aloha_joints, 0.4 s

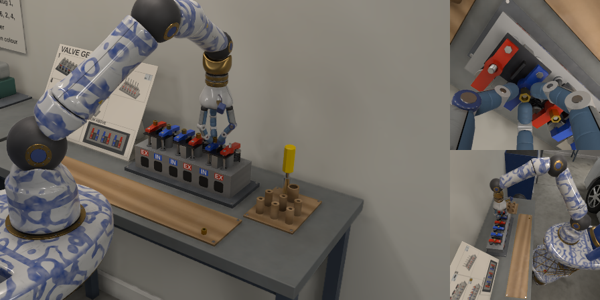R joints 39 42 43 88 -31 63 -89, 567 -91 148, 0 0 -100, -19 98 0, 17, tips 0 -17 146, 14 8 147, -14 8 147. Torso joints 553. Base. Camera -567 -798 737, 78 46 -43, 52 -85 4
[0.675, 0.734, 0.756, 1.528, -0.544, 1.097, -1.554, 0.12, 0.000, -0.017, 0.146, 0.014, 0.008, 0.147, -0.014, 0.008, 0.147, 0.553, 0.000, 0.000, 0.000]

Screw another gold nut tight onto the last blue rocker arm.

[0.695, 0.749, 0.790, 1.528, -0.572, 1.107, -1.723, 0.12, 0.000, -0.017, 0.146, 0.014, 0.008, 0.147, -0.014, 0.008, 0.146, 0.553, 0.000, 0.000, 0.000]
